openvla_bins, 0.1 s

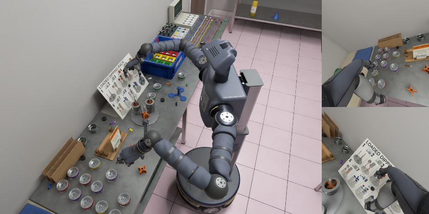R -193 -220 1641, 4 75 67, -100 -1 6, 80, tips 15 0 124, 24 94 126, 7 94 125, -10 40 66, -22 39 60. L -136 249 1127, 2 60 80, 99 -14 8, 80, tips 15 1 124, 23 -94 125, 6 -94 126, -10 -40 66, -21 -39 60. Base. Camera 1305, -4 -67 -74

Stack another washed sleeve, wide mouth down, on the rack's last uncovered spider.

128 128 128 128 128 128 212 128 128 128 128 128 128 128 128 128 128 128 128 128 128 128 128 128 128 128 128 128 212 128 128 128 128 128 128 128 128 128 128 128 128 128 128 128 128 128 122
